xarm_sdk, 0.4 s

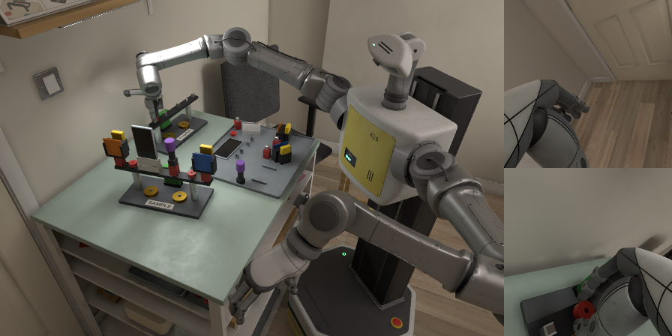R 666 -629 140, 1 1 -100, -19 -98 -1, 20, tips 15 32 134, 26 67 135, 7 69 135, -11 44 62. L 604 339 233, 0 0 -100, -100 0 0, 104, tips 9 10 133, 25 -112 135, 6 -113 135, -11 -113 131. Base. Camera 784 713 872, -30 -74 -61, -93 38 0
right.set_servo_cartesian([665.9, -629.5, 140.3, -179.5, -0.4, -11.0])
right.set_gripper_position(164)
right.move_thumb(15.5, 31.8, 133.9)
right.move_index(25.9, 67.3, 135.2)
right.move_middle(6.9, 68.6, 135.1)
right.move_ring(-10.6, 44.3, 62.3)
left.set_servo_cartesian([604.2, 339.0, 232.6, 179.9, 0.1, -90.0])
left.set_gripper_position(850)
left.move_thumb(8.8, 9.9, 133.1)
left.move_index(24.9, -112.4, 134.9)
left.move_middle(6.5, -112.6, 135.3)
left.move_ring(-11.3, -113.2, 131.3)
base.move(0.0, 0.0, 0.0)

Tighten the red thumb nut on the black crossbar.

right.set_servo_cartesian([665.4, -629.4, 140.3, -180.0, 0.2, -20.7])
right.set_gripper_position(183)
right.move_thumb(15.4, 30.8, 133.6)
right.move_index(26.1, 69.4, 135.4)
right.move_middle(6.8, 70.8, 135.4)
right.move_ring(-10.6, 43.5, 64.1)
left.set_servo_cartesian([603.9, 339.0, 232.7, 179.9, 0.1, -90.0])
base.move(-0.3, 0.0, 0.0)
